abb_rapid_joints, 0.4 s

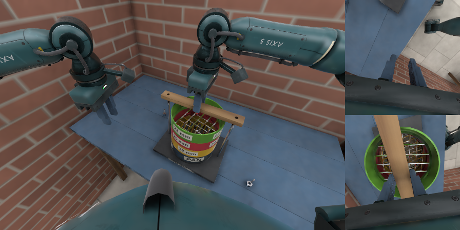R joints 99 35 -87 106 -80 96 16, 424 -112 247, 0 0 -100, -83 55 0, 31. L joints 98 45 -86 115 -81 97 -35, 399 160 241, 0 1 -100, -96 27 0, 28. Torso joints 362. Base. Head -4 46. Camera 110 -6 531, 69 -5 -72, -7 -100 0
T_ROB_R: MoveAbsJ [98.9,34.7,-86.6,105.8,-80.5,96.3,15.6], vmax, fine, tool0;
T_ROB_R: g_MoveTo 31.4;
T_ROB_L: MoveAbsJ [98.1,44.7,-85.8,114.6,-80.6,96.9,-34.8], vmax, fine, tool0;
T_ROB_L: g_MoveTo 28.2;
Set_torso [362.2];
Set_base [0.0,0.0,0.0];
Set_head [-4.0,45.9];

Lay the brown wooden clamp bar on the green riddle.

T_ROB_R: MoveAbsJ [98.0,34.9,-87.1,106.3,-81.5,95.4,15.6], vmax, fine, tool0;
T_ROB_R: g_MoveTo 0.0;
Set_head [-3.9,45.9];
